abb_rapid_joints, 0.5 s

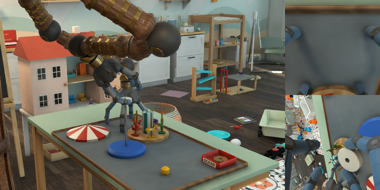R joints 26 61 -126 131 5 -108 -20, 480 -6 262, 70 -4 -71, -46 73 -50, 80, tips 0 -50 178, 50 -2 178, -2 49 178, -48 0 178. L joints 61 52 -113 87 49 -71 -83, 589 292 26, 0 1 -100, 57 82 1, 180, tips 0 100 179, 100 0 179, 1 -100 179, -99 0 179. Torso joints 524. Camera -140 -1477 679, 40 88 -26, 91 -42 -1
T_ROB_R: MoveAbsJ [25.8,60.6,-126.3,130.9,4.7,-107.6,-20.2], vmax, fine, tool0;
T_ROB_R: g_MoveTo 79.8;
T_ROB_R: Set_thumb [0.0,-50.1,177.9];
T_ROB_R: Set_index [49.5,-1.8,178.3];
T_ROB_R: Set_middle [-1.8,49.4,178.4];
T_ROB_R: Set_ring [-48.5,0.1,177.8];
T_ROB_L: MoveAbsJ [60.5,51.8,-112.9,87.5,49.4,-70.9,-82.8], vmax, fine, tool0;
T_ROB_L: g_MoveTo 180.0;
T_ROB_L: Set_thumb [0.0,100.0,178.7];
T_ROB_L: Set_index [99.6,0.2,178.7];
T_ROB_L: Set_middle [0.8,-99.6,178.6];
T_ROB_L: Set_ring [-99.2,0.0,179.2];
Set_torso [524.5];

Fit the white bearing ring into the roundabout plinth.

T_ROB_R: MoveAbsJ [25.8,59.6,-128.7,127.9,2.9,-105.2,-19.1], vmax, fine, tool0;
T_ROB_R: g_MoveTo 78.1;
T_ROB_R: Set_thumb [0.0,-49.7,177.7];
T_ROB_R: Set_index [48.4,0.1,177.8];
T_ROB_R: Set_middle [0.3,48.1,177.9];
T_ROB_R: Set_ring [-48.0,0.1,177.6];
T_ROB_L: MoveAbsJ [60.2,51.8,-112.8,87.2,49.5,-71.2,-82.7], vmax, fine, tool0;
T_ROB_L: g_MoveTo 180.2;
T_ROB_L: Set_thumb [0.0,99.8,178.7];
T_ROB_L: Set_index [99.3,0.2,179.1];
T_ROB_L: Set_middle [-0.3,-99.5,178.8];
T_ROB_L: Set_ring [-101.2,0.0,178.2];
